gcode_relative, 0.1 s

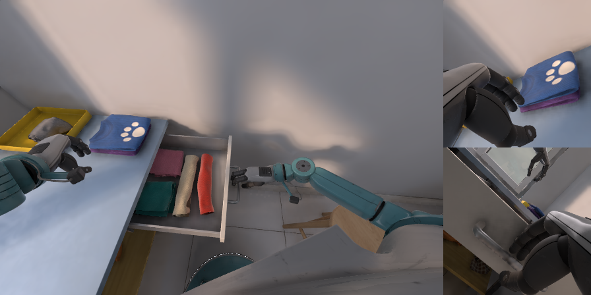R 403 -171 635, 22 48 -85, 36 77 53, 29, tips 15 25 124, 21 69 125, 4 69 125. L 533 240 839, 26 -3 -97, -96 -9 -26, 34, tips 15 -22 124, 21 -72 125, 4 -71 125. Base. Head -20 54. Camera 202 -25 1205, 55 -20 -81, -34 -94 0

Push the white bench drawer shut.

T1 G91 G1 X0.5 Y1.2 Z-2.4 A0.0 B0.0 C0.0 S29.9
T2 G91 G1 X0.0 Y0.0 Z0.0 A0.0 B0.0 C0.0 S34.5
